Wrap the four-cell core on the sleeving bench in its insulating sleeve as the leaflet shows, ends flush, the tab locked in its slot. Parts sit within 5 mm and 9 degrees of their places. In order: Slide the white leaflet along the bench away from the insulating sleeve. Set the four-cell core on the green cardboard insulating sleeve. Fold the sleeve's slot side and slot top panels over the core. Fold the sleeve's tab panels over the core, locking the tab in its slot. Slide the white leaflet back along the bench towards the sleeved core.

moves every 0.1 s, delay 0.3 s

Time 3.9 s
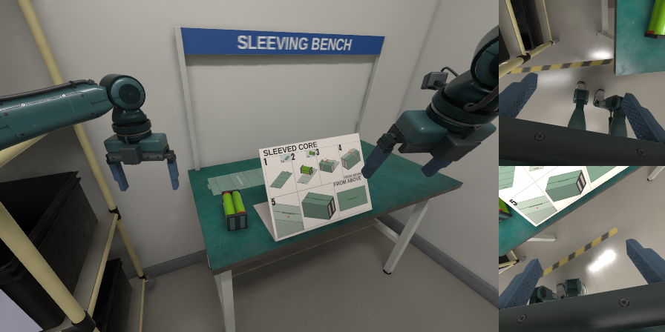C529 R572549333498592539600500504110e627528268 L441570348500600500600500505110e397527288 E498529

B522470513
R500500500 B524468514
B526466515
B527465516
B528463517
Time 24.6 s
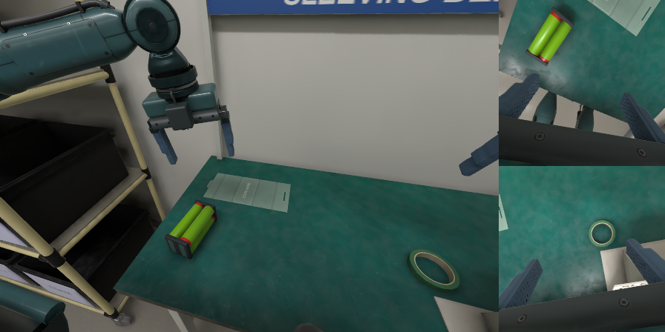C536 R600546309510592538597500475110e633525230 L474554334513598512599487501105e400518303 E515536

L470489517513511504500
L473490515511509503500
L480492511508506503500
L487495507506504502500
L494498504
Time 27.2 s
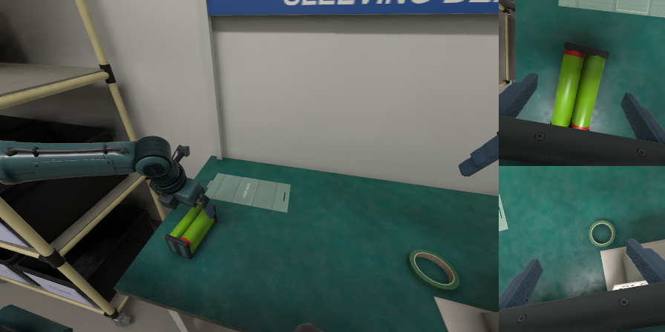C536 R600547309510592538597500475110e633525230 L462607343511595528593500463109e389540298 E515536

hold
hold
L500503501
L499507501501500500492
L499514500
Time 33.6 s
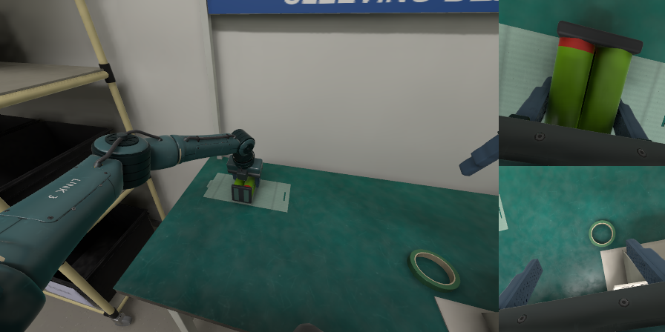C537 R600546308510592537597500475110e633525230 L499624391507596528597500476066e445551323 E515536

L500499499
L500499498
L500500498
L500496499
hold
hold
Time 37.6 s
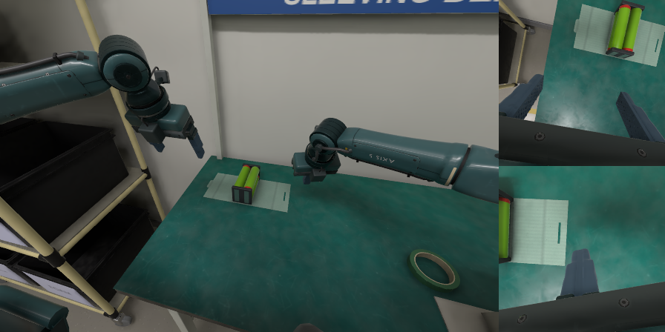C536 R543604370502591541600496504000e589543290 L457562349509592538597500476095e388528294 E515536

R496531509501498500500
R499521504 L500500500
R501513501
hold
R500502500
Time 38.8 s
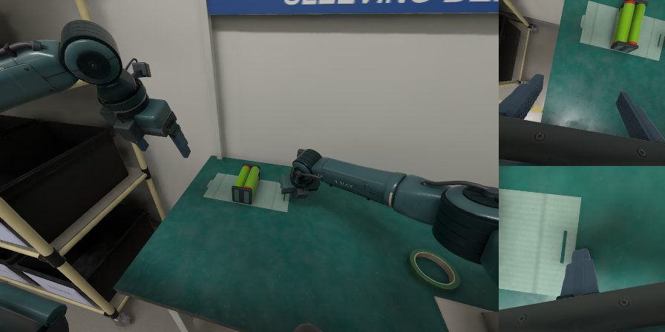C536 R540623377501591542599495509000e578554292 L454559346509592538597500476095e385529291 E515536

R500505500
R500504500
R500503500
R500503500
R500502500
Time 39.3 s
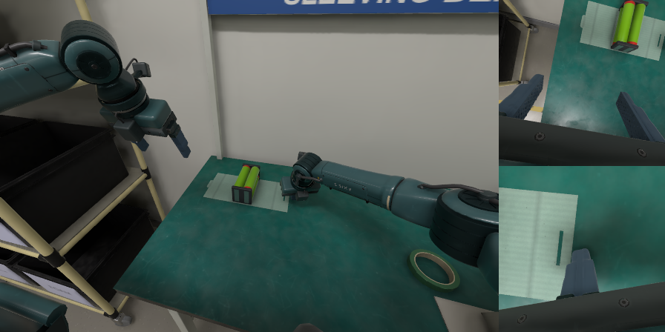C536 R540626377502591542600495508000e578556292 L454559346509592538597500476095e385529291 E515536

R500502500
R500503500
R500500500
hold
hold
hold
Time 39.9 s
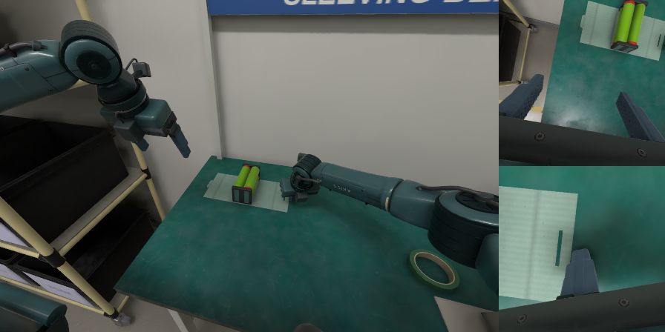C536 R540627377502591542600494508000e578557292 L454559346509592538597500476095e385529291 E515536

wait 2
R499500500
R497501500
R495502500
R493502501
R492502501
R494501501
hold
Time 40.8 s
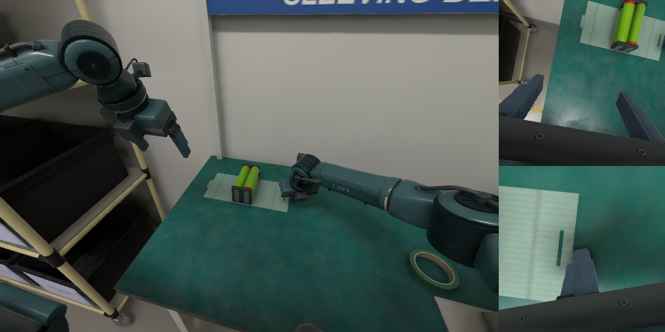C536 R539627377502591542600494507000e576557293 L454559346509592538597500476095e385529291 E515536

R497497501
R497493501
R497490501
R496490501
R495491501
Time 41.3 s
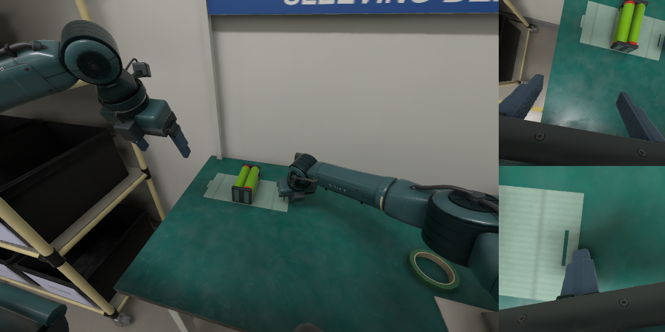C536 R538626377502591542600494508000e575556293 L454559346509592538597500476095e385529291 E515536

R495492501
R495493501
R497495501
R504501499
R511507497
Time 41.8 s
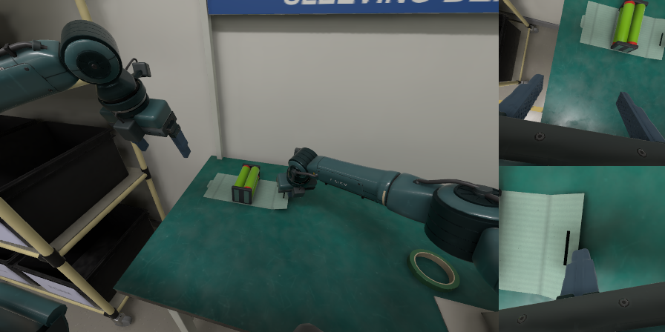C536 R537622377502591542600494508000e576554293 L454559346509592538597500476095e385529291 E515536

R513512497
R506513498
R501510500
R498506501
R497502501
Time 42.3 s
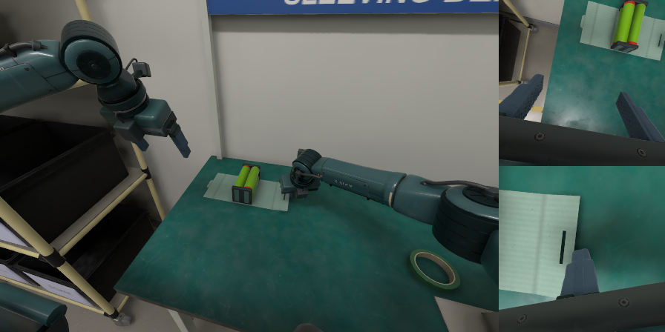C536 R540624376502591542600494508000e578555292 L454559346509592538597500476095e385529291 E515536

R496501501
R496500501
R496499501
R495494501
R494488501
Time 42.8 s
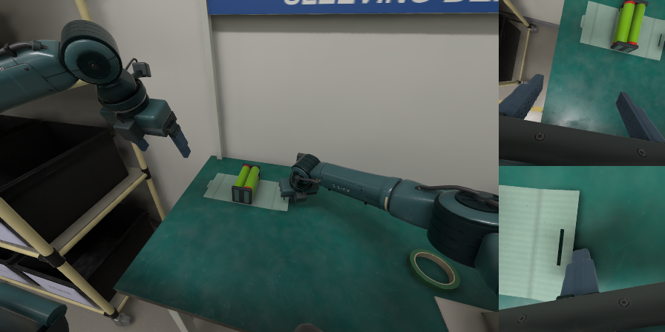C536 R539627377502591542600494508000e577556292 L454559346509592538597500476095e385529291 E515536

R492486502
R491487502
R490489502501503502500
R489490502502507503500
R488490503502509504500
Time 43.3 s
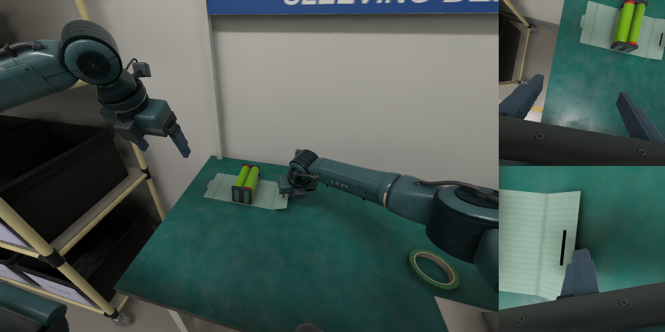C536 R537622377503591542600494507000e576554293 L454559346509592538597500476095e385529291 E515536

R488492503501509506500
R491499502502509510500
R495506501503509514500 L500501501500500500496
R495511500503508517500 L501504504500501500500
R493510501502508517500 L500508508500501500484
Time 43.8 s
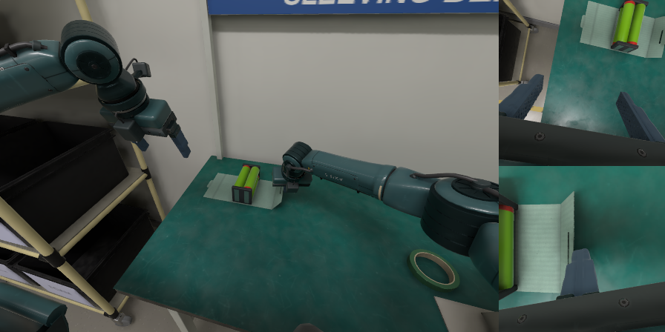C536 R532617378501590544600501494000e574552294 L454559346509592538597500476095e385529291 E515536

R492502501499507517500 L501514513500503500500
R494495501497506517510 L501520518501504501468
R494489502499503514509 L502525523501505501500
R494486502501501510520 L502527525501505500462
R491486502502500509500 L502528526501505500500
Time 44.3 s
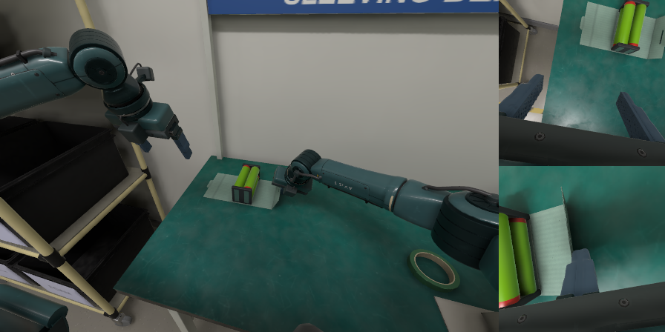C536 R529620379482587547593530480000e581558291 L454564350510592538596500473091e386530293 E515536

R490488502502500510522 L501528526501505501464
R487490503503500512500 L502528527501505501500
R485492504504500514506 L502528526502505500467
R481493505504500517500 L502528526502506500500e510504511
R479494505504500518500 L502528526501506501475
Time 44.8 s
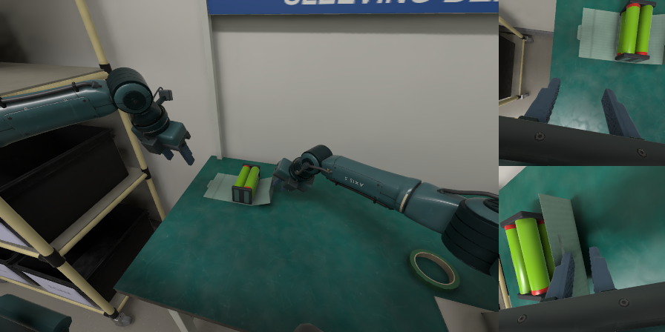C536 R525613379466580549585549479030e584559289 L455578363512592538593502464046e390534298 E515536

R478496506505500518500 L502529526501505501500
R477498506505500517500 L502532525501505500485
R478501506504500516500 L502536525501505500500
R480503505504500514500 L502539523501504500500
R485505504502500509500 L501543521501504500500
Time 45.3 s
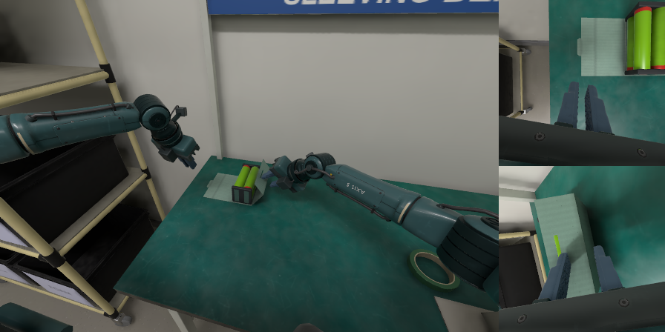C536 R515610382444562554565574484032e582568287 L456594377515591538589504455001e396538304 E515536

R489506502 L501543518501503500500e516515512
R493506501 L501539513501502500500
R497506501 L501531508501502500500
R498503501 L500520503
L500512501
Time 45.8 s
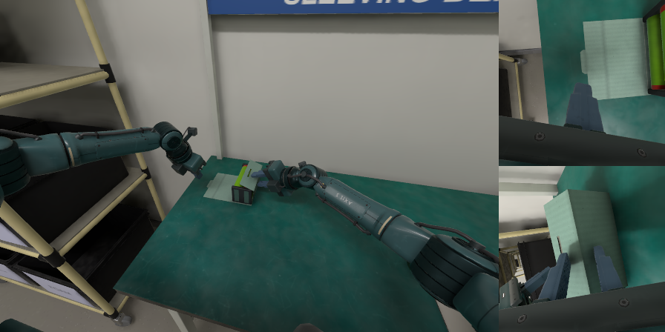C536 R506612384434550556552584487032e576575286 L457615388517591538586505449000e404546311 E515536

R499501500
L500502500
L500500500
hold
hold
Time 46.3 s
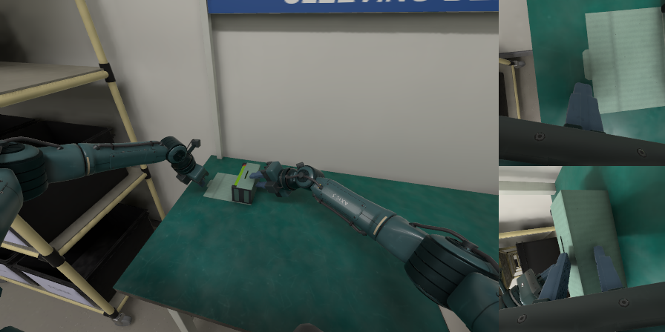C536 R506613384434550556552584487032e575575287 L456623390518591538585505448000e405549311 E515536

R499501500
R499502500
hold
R498502500
R498502500500500500500
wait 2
L501502500
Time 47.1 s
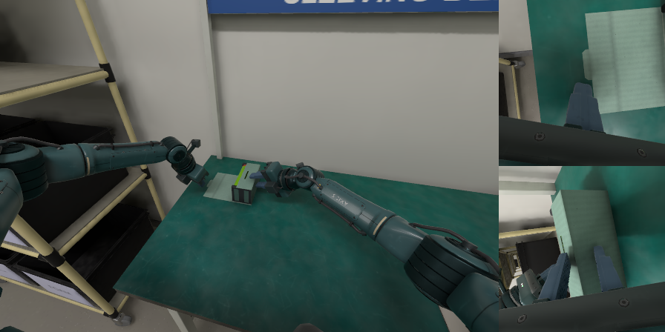C536 R506613384434550557552584487032e575575287 L456623390518591538585506448000e405549311 E515536

L502505500
L502506500
L501506500
L501506500
L500506500
L500504500
L499503500
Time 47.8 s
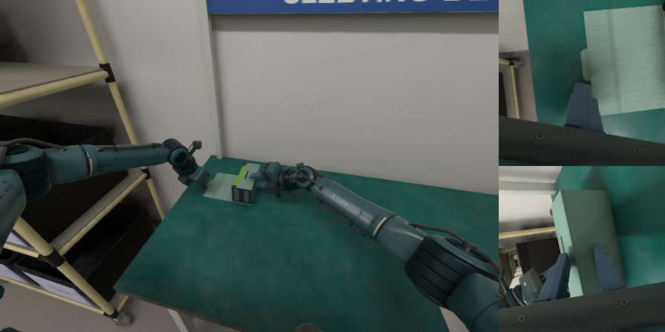C536 R506613384434550557552584487032e575575287 L457625389518591538585506448000e406550312 E515536

L500503500
hold
L500502501
L499503501
L499504500
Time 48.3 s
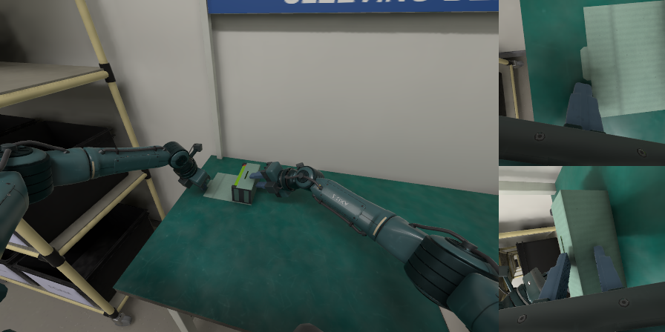C536 R506613384434550557552584487032e575575287 L457627389518591538585506448000e407550312 E515536

R500501501 L500501500
hold
hold
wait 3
L501501500
L503502499
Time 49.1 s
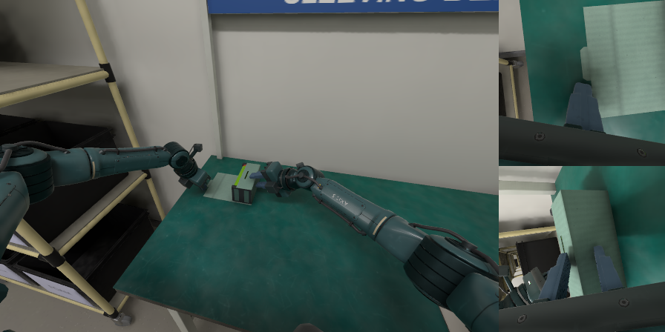C536 R506613385434550556552584487032e575575287 L457627389518591538585506448000e407551312 E515536

L506502498
L507502498
L506502499
L504500499
L504498499
L502496500
L502493500
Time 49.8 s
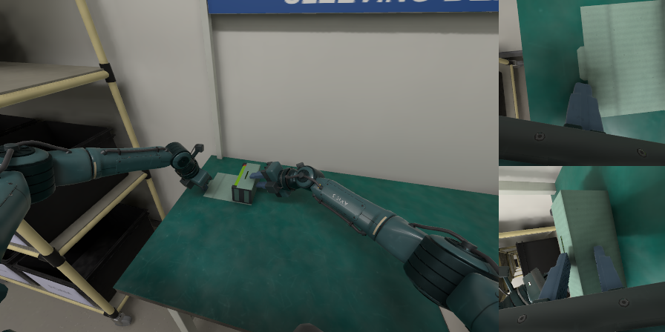C536 R506613385434550556552584487032e575575287 L459627389517591538585506448000e407551312 E515536

L503493500
L503494500
L504494500
L504495500
L503496501
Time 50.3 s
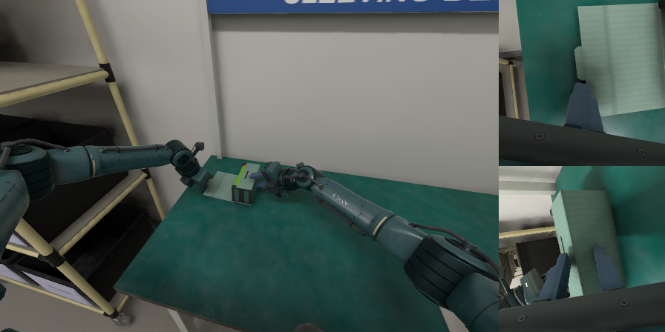C536 R506613385434550556552584487032e575575287 L459625389517591538585506448000e407549312 E515536

L495498508
L488499517
L488505525
R500501500 L495510528
L501510520
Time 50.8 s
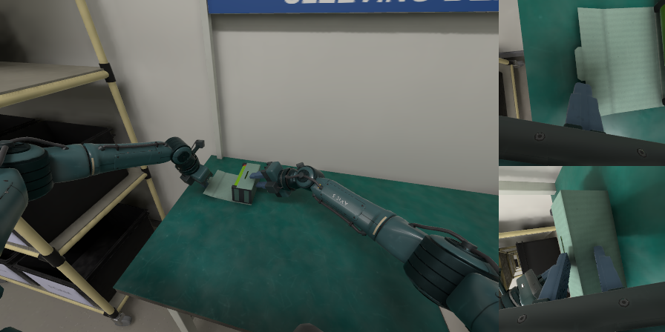C536 R506613385434550556552584487032e575575287 L458623391517591538585506448000e407550313 E515536

L503507509
L504503502
L505501499
L505500499
L504498499
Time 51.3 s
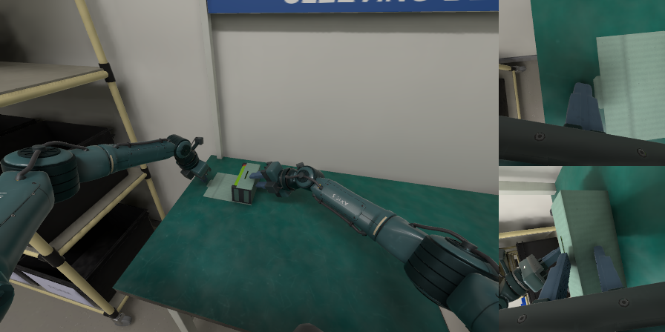C536 R506613384434550557552584487032e575575287 L457627400518591538585505448000e415553316 E515536

L503498499
L503498499
L503498500
L504498500
L504498499
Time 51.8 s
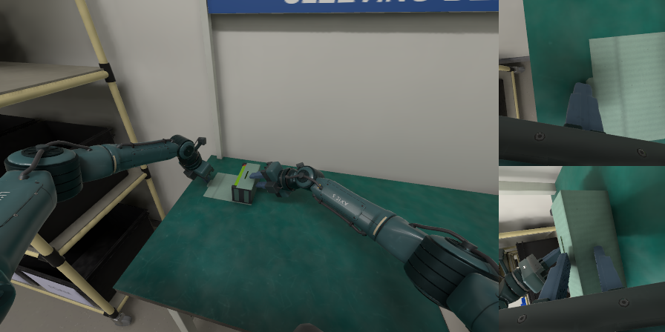C536 R506613384434550557552584487032e575575287 L459626399517591538585506448000e415553316 E515536

L504499499
L503500499
L504500499
L504501499e502496501
L504501500
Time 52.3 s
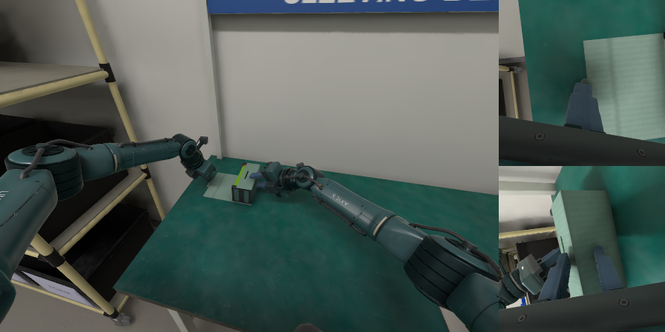C536 R506613384434550557552584487032e575575287 L461625399518591538585506448000e416553316 E515536

L503503500
L502504499
L501504499
L500504500
hold
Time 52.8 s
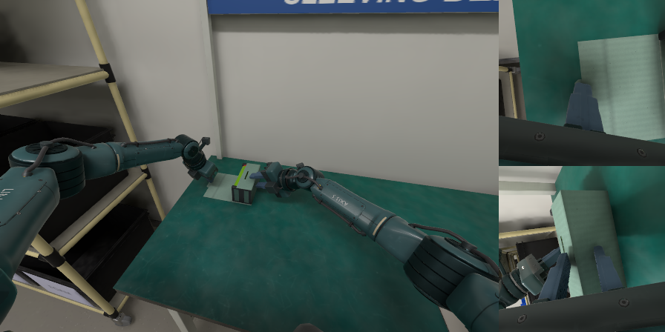C536 R506613384434550557552584487032e575575287 L463626399518591538585506448000e417552317 E515536

L499501501
L497497501
L494492501
L489492501
L485497497
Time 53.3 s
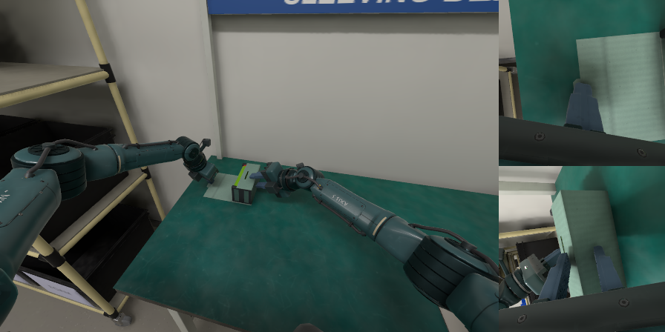C536 R506613385434550557552584487032e575575287 L463627398518591538585505448000e416553317 E515536

L486503485
L490506474
L496506477
L501505487
L502504495
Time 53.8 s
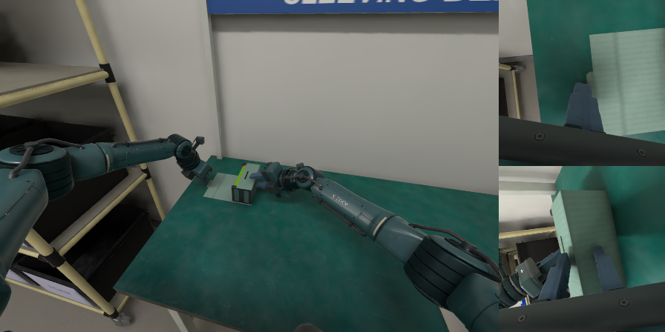C536 R506613384434550557552584487032e575575286 L457625394518591538585506448000e408551313 E515536

hold
hold
hold
L503500500
L506500499
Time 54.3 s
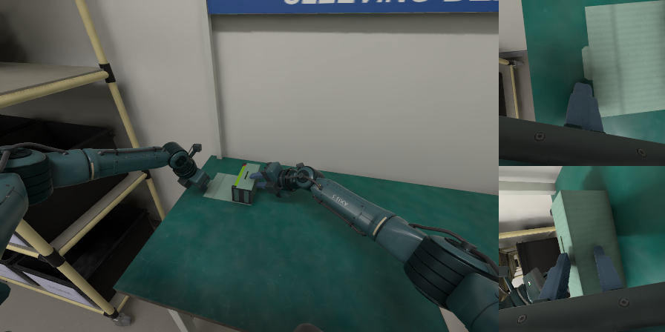C536 R506613384434550557552584487032e575575286 L457627389518591538585506448000e406551312 E515536

L506500499
L504500499
L503497499
L502494500
L502492500
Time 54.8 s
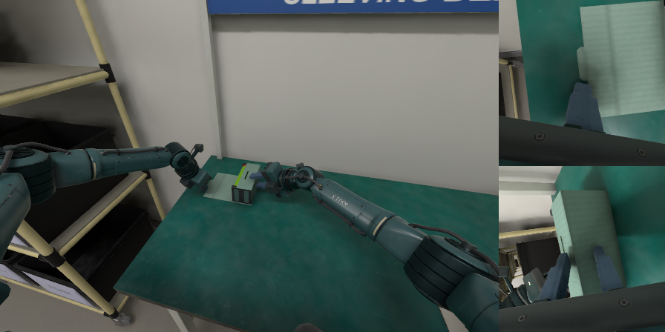C536 R506613384434550557552584487032e575575287 L459627389518591538585506448000e407551312 E515536

L504492499
L505492499500497499500e501493502
L506492499500493497500
L506493498499491496500
L505495497498490495500
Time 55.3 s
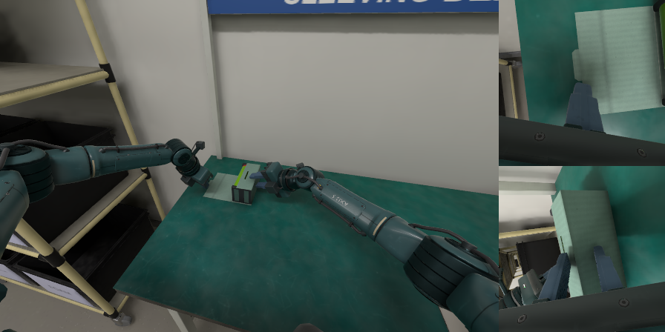C536 R506613384434550557552584487032e575575287 L461623389517591539586505449000e407549312 E515536

L504501498497490491500
L503508499496491487500
L503510499495492484500
L506508498495493483500
L506498498495495484500
